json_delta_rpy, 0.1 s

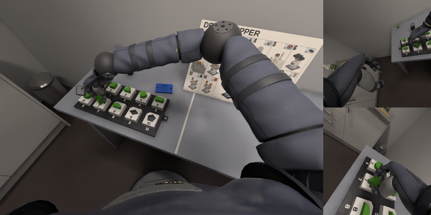R 498 199 60, -3 3 -100, 58 82 1, 24, tips 16 27 124, 24 70 126, 6 63 124, -10 43 56, -22 42 51. L 340 460 308, 0 0 -100, -100 0 0, 37, tips 15 -21 124, 24 -73 126, 6 -73 126, -10 -41 66, -21 -39 60. Base. Camera 120 -11 504, 54 -8 -84, -15 -99 0

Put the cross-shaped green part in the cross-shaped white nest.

{"right": {"position": {"x": 0.5, "y": -0.5, "z": -3.0}, "grip": 0.10}}
